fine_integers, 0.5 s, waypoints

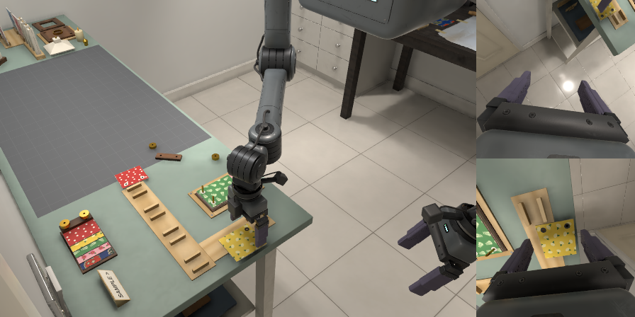R 324 -1 48, -1 0 -100, 3 100 0, 94. L 199 347 173, 36 -32 -88, -68 -73 -1, 94. Base. Camera 730 524 830, -45 -62 -64, -80 60 -2
32366,-127,4763,-506,-31334,35,9400,19895,34729,17310,26814,-10664,6917,9400,0,0,0

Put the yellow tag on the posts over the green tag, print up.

32514,19,1664,-423,-31369,24,9400,19875,34769,17320,26810,-10666,6916,9400,-4,-15,0
